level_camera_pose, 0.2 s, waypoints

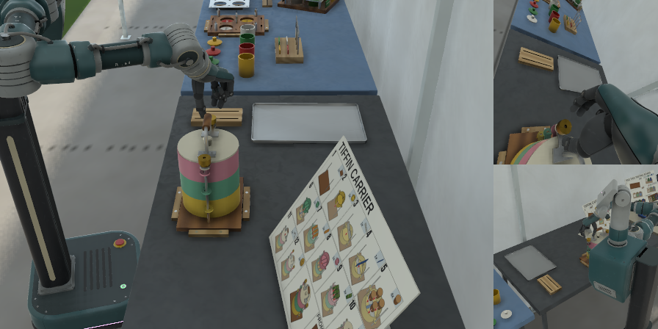R -95 640 1145, 0 100 0, 52 -1 86, 41, tips 15 18 125, 24 74 126, 6 75 125, -10 40 66, -21 39 60. Base. Camera 867, -1 58 82, 100 1 0
R476660536500600500552499586041t500500500i500500500m500500500r500500500l500500500 B500500500

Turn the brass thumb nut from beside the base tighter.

R476660536500600500552499586038t500503499i500499500m500499500l500501500
